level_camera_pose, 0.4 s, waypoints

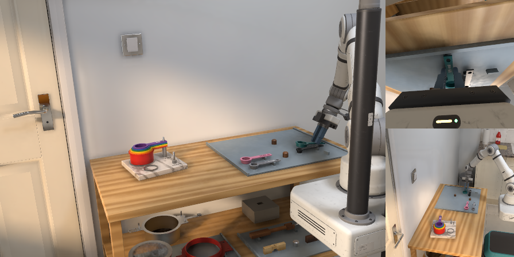R 490 542 1620, -46 88 -14, 29 0 -96, 17. Base. Camera 571, -2 27 96, 100 6 0
R622636655454588486529500404017 B500500500

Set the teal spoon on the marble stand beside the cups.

R622634655455588486529500404010
